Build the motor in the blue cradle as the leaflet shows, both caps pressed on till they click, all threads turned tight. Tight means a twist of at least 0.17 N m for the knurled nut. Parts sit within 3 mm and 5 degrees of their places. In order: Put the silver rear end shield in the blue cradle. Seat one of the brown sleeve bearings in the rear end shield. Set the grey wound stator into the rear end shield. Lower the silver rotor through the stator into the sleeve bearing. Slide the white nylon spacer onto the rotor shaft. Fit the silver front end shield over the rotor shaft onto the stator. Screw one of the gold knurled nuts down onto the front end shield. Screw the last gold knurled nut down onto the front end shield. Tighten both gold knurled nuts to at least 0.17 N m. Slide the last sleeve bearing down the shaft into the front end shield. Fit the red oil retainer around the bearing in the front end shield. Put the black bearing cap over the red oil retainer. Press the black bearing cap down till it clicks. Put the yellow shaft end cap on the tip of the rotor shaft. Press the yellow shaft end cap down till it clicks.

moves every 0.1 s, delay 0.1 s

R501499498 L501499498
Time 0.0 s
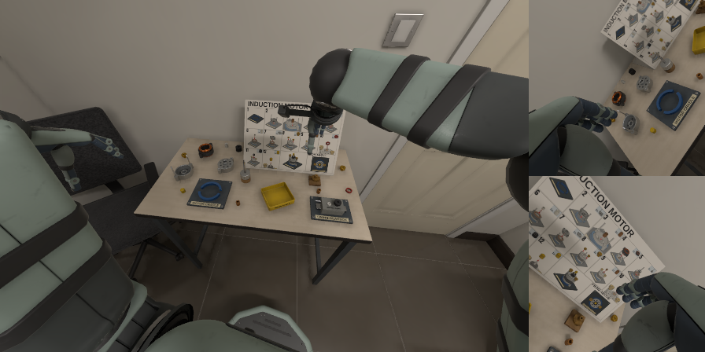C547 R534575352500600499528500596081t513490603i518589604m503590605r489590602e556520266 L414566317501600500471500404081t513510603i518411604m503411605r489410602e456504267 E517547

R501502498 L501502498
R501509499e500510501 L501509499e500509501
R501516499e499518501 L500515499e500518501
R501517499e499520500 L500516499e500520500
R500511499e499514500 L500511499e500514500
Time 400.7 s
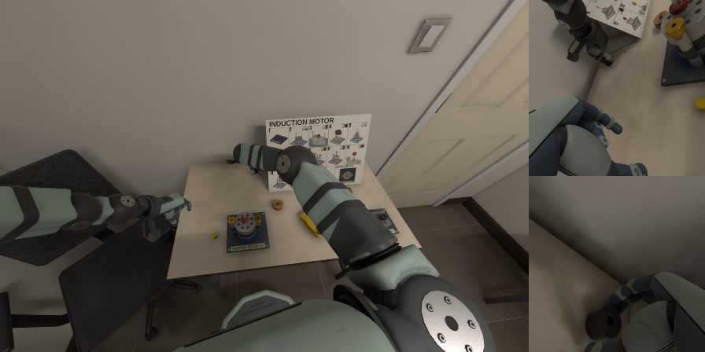C550 R490657388501600499524501597043t512511605i520567606m506566606r492534555e519573315 L434634318500600500447500415026t513487604i513434605m505464562r492466555e407528260 E484551

Rt500504500i500495500m500494500
Rt500504500i500494500m500494500
Rt500505500i500494500m500493500
Rt500505500i500494500m500493500
Rt500505499i500494499m500496499
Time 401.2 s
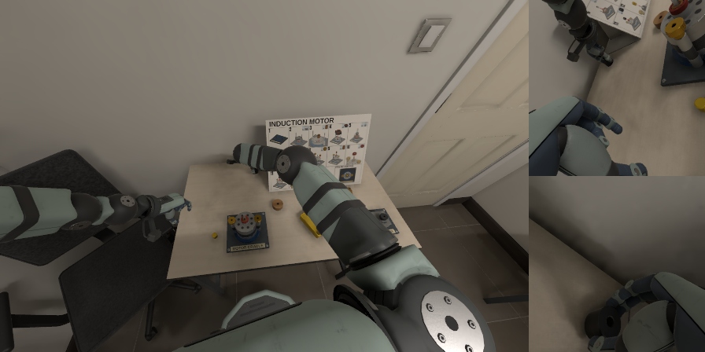C550 R490657388501600499524501597030t513516605i520559606m506558606r492534555e519573315 L434634318500600500447500415026t513487604i513434605m505464562r492466555e407528260 E484551

Rt500502500i500498500
Rt500509498i500497499m500495498
Rt501516496i499494498m499492497r500500497
Rt502521495i499491498m499490497
Rt502519495m499490496
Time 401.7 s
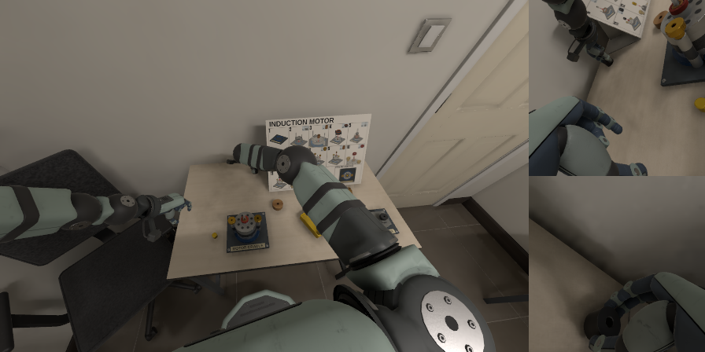C550 R490657388501600499524501597026t513518604i520557605m505556606r492534554e519573315 L434634318500600500447500415026t513487604i513434605m505464562r492466555e407528260 E484551

Rm500490496r500500498
Ri498491497r500500498
Rr500500498
hold
Rr500500498
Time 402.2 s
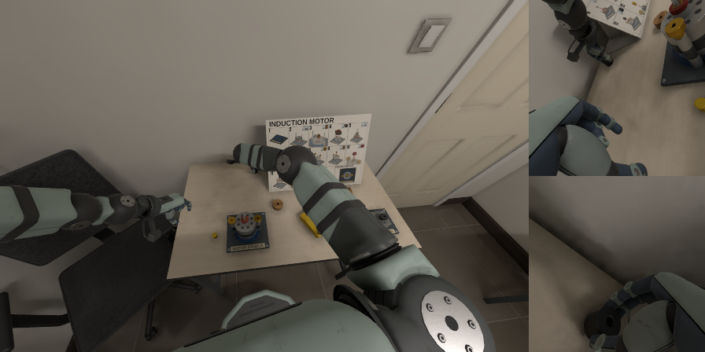C550 R490657388501600499524501597026t513518604i520557605m505556606r492534550e519573315 L434634318500600500447500415026t513487604i513434605m505464562r492466555e407528260 E484551

R501495497
R501487492500499500500
R500480482500497500500r500501498
R499476470500495500500e519465503
R498475460500493500500
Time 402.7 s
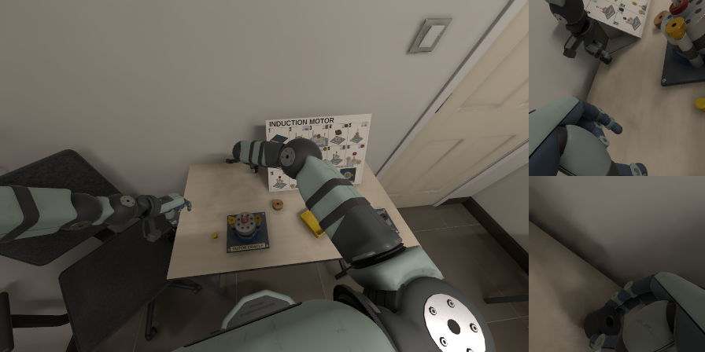C551 R489652383501600499521501598026t513518604i520557605m505555606r492535548e524563316 L434634318500600500447500415026t513487604i513434605m505464562r492466555e407528259 E484551

R497474454500492500500
R497475453500492500500t501518496r500501500
R497476452499492500500
R497477452499492500500
R497476453499492499500
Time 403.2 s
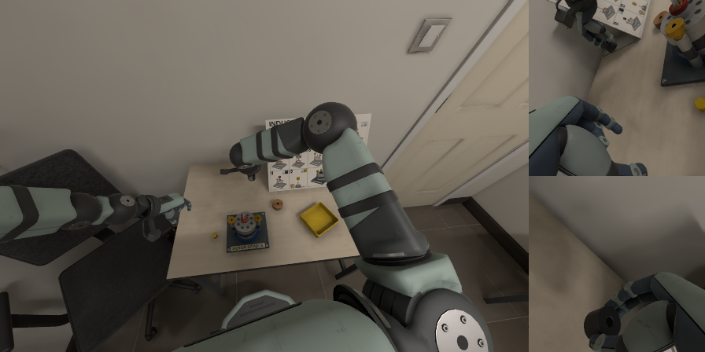C550 R487638359501600500507500600026t513518605i519557605m505555606r492536547e532544313 L434634318500600500447500415026t513487604i513434605m505464562r492466555e406528260 E484551

R497476453500491499500
R497476452500491500500e505477488
R497476452499492500500e505478488
R497475453499492499500e502478485
R497476453499492499500
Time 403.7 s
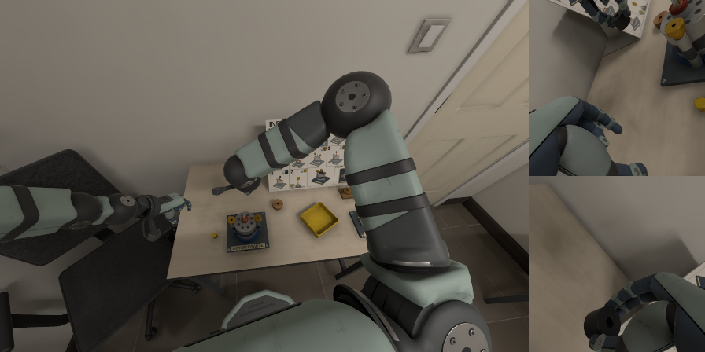C550 R485626335501600500492500600026t513518605i519557605m505555605r492536547e534531306 L434634318500600500447500415026t513487604i513434605m505464562r492466555e406528260 E484551

R497478454500492500500
R498485460500494500500
R499497469500496500500
R499504480499498500500t500519495m500491497
R500503491
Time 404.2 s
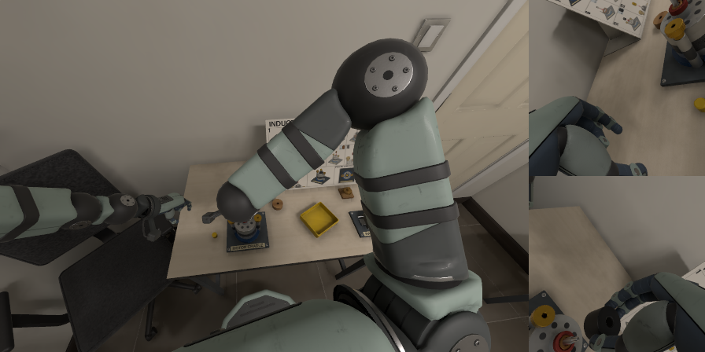C550 R484619315502600500481500598026t513518605i519557605m505555605r492536547e530523299 L434634318500600500447500415026t513487604i513434605m505464562r492466555e406528260 E484551

hold
hold
hold
R502509498501500499500
R502519498502500498500
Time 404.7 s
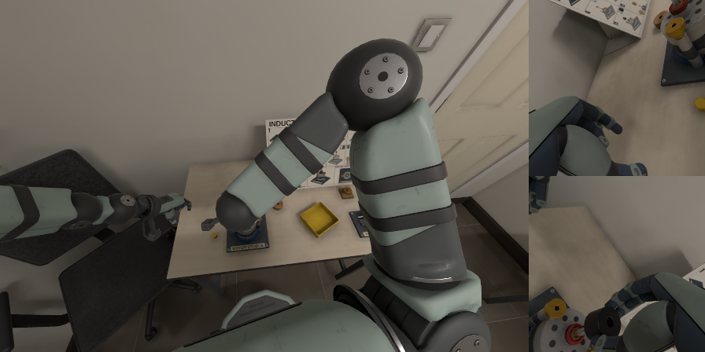C550 R484620314502600500481501598026t512518605i519557605m506556606r492536547e529524299 L434634318500600500447500415026t513487604i513434605m505464562r492466555e406528260 E484551

R502523498502500498500
R501520499
R502513499
hold
Rt503519495
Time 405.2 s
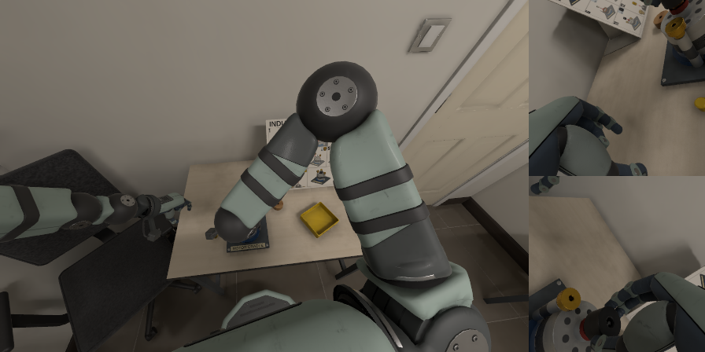C550 R485629314504600502481499598026t512518605i519557605m506556606r492536547e523529300 L434634318500600500447500415026t513487604i513434605m505464562r492466555e407528260 E484551

hold
hold
R500500499
hold
R501502499
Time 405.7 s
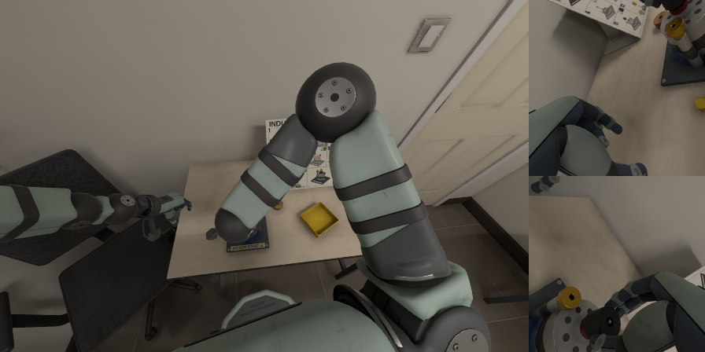C550 R484629314504600502481499598026t513518605i519557605m506556606r492536547e522529300 L434634318500600500447500415026t513487604i513434605m505464562r492466555e407528260 E484551

R501505499
R501508499
R502510500e495510506
R502511499e495511506
R501511499e494510504
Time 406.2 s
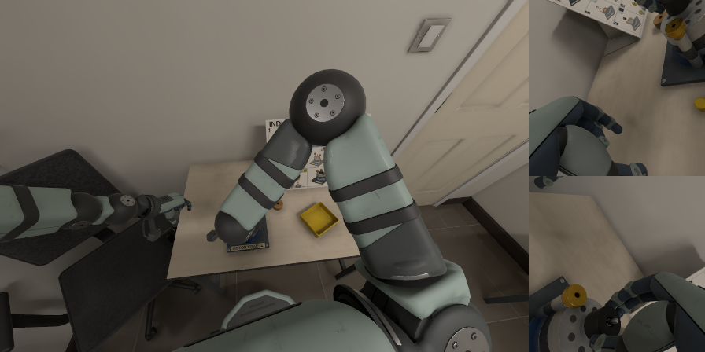C550 R485633314504600502481499598026t513518605i519557605m506556606r492536547e520533302 L434634318500600500447500415026t513487604i513434605m505464562r492466555e407528260 E484551

Re497507503
R501502499
hold
hold
Rt501514497i500493499m499492497
